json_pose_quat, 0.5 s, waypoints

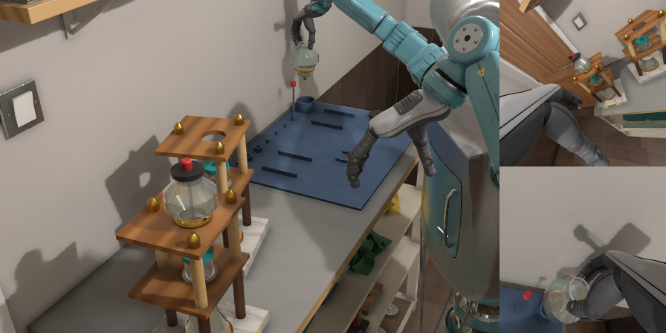R 304 -805 253, 1 0 -100, 48 -88 1, 40, tips 15 18 124, 24 73 125, 6 74 125. L 341 269 401, 0 0 -100, -100 0 0, 96, tips 15 12 123, 21 -106 124, 4 -106 125. Base. Camera 595 1044 878, -4 -87 -50, -100 8 -6
{"right": {"position": [0.304, -0.805, 0.253], "rotation": [0.003, 0.969, 0.246, 0.005], "gripper": 0.040, "thumb": [0.015, 0.018, 0.124], "index": [0.024, 0.073, 0.125], "middle": [0.006, 0.074, 0.125]}, "left": {"position": [0.341, 0.269, 0.401], "rotation": [0.001, 0.708, -0.706, 0.000], "gripper": 0.096, "thumb": [0.015, 0.012, 0.123], "index": [0.021, -0.106, 0.124], "middle": [0.004, -0.106, 0.125]}, "base": [0.000, 0.000, 0.000]}

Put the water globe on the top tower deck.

{"right": {"position": [0.330, -0.691, 0.282], "rotation": [0.010, 0.930, 0.367, 0.010], "gripper": 0.025, "thumb": [0.017, 0.043, 0.119], "index": [0.022, 0.061, 0.122], "middle": [0.006, 0.062, 0.121]}}
